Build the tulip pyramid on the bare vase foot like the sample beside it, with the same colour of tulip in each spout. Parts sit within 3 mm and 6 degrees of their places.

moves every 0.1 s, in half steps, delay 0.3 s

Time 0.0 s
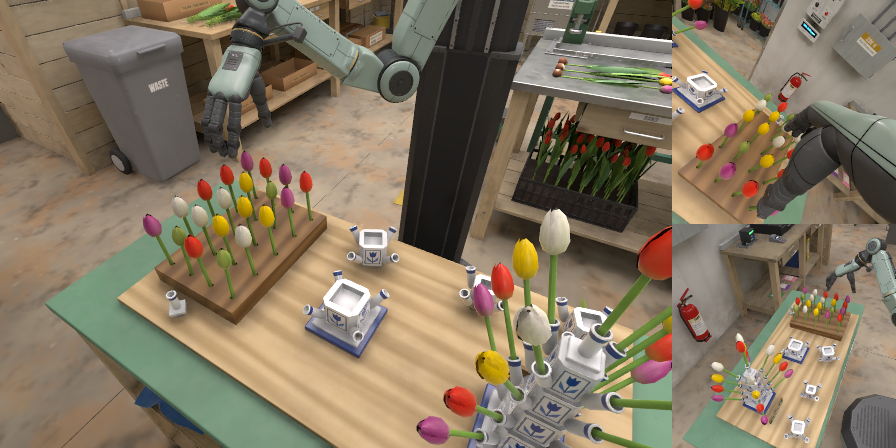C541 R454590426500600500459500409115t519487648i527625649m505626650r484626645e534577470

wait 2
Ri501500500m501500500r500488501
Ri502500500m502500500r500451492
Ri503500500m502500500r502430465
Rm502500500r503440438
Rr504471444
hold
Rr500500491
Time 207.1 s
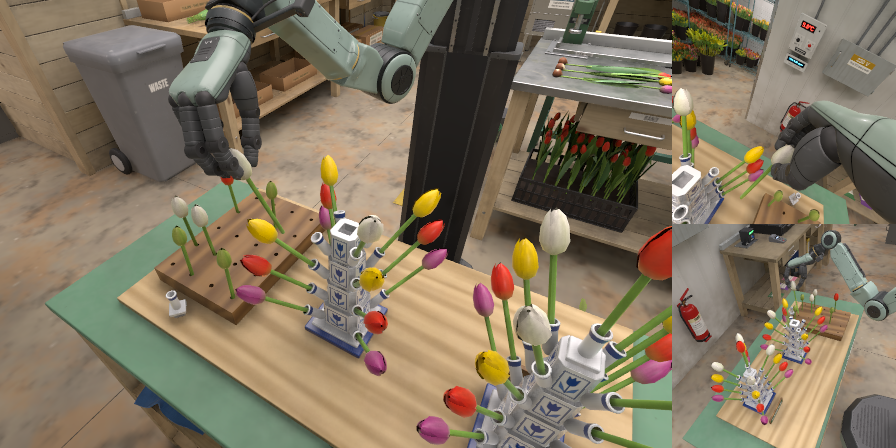C541 R468565358517596479451490413022t519535648i531575650m508576649r487550572e525566442

R510486481501498492500
hold
R502498499
hold
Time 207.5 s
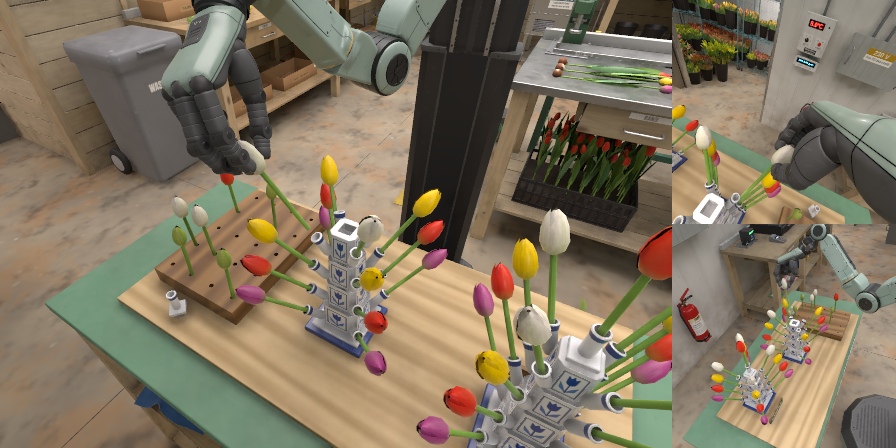C541 R474557348528594481453496412022t519535648i531575650m508576649r487550572e520558433

hold
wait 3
R503506500498500501500
R507512502496500501500
R510516502
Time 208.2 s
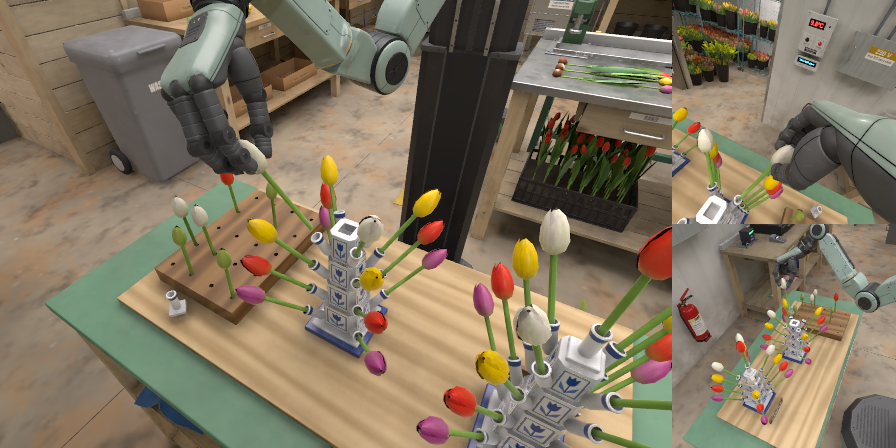C541 R474556348529594481453497412021t519535648i531575650m508576649r487550572e520557432

R507514502
R507516502
R507516502
R506512501
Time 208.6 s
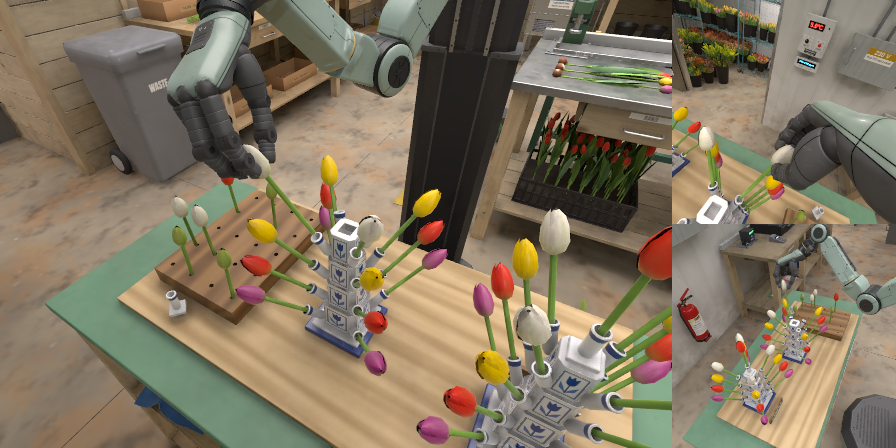C541 R475559348529593479453495412021t519535648i531575650m508576649r487550572e522559434

R506510501
hold
R501502502
hold
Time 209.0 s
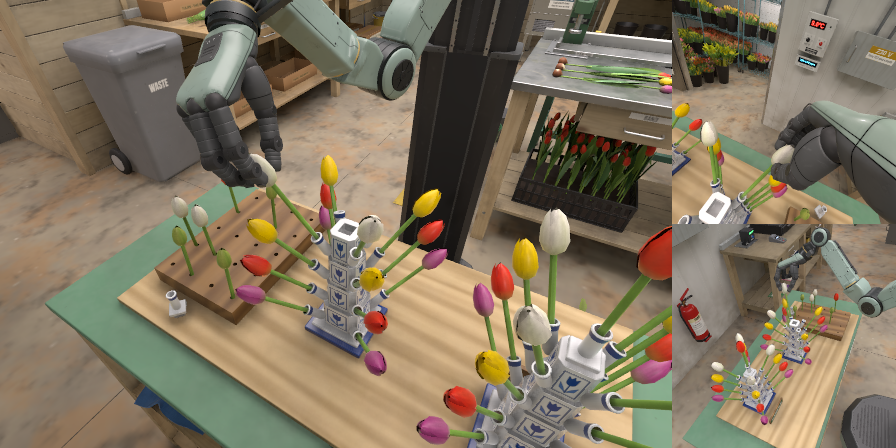C541 R477562348529593479453495412021t519535648i531575650m508576649r487550572e523561435

hold
R503508500
R504516502t501505499m499498500r500500499
R506520501500502497500
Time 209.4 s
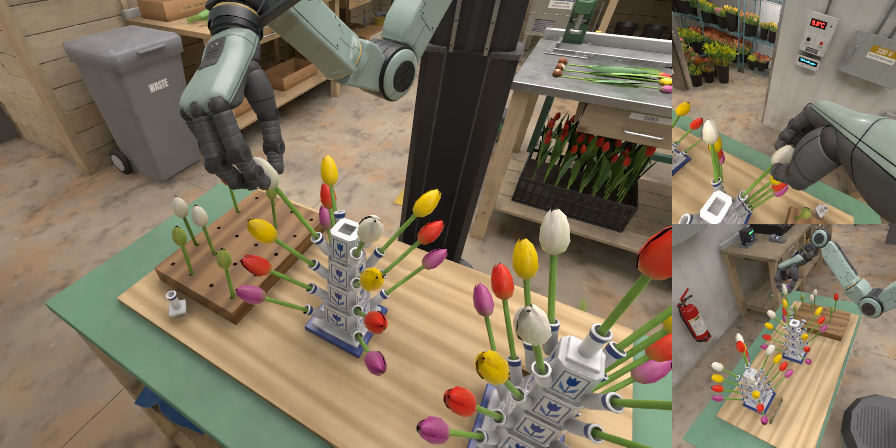C541 R477563349529593479453495412021t519535648i531575650m508576649r487550572e524562436

R506520501
R507520502500500497500
R507518502
R503514500502500499500
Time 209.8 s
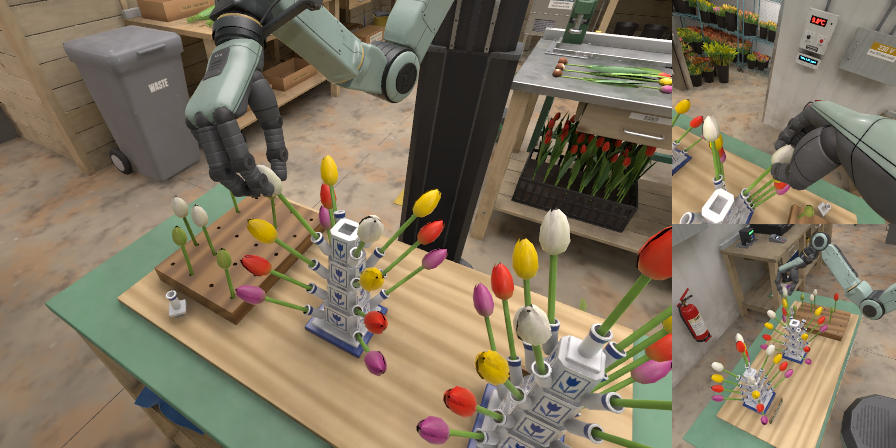C541 R478566349530593479452496412021t520535648i531575650m508575650r487550571e525563436

R503508500502500499500t500503500
R500504500t500501500i500499500m500499500
Rt500499500i500501500m500501500
hold
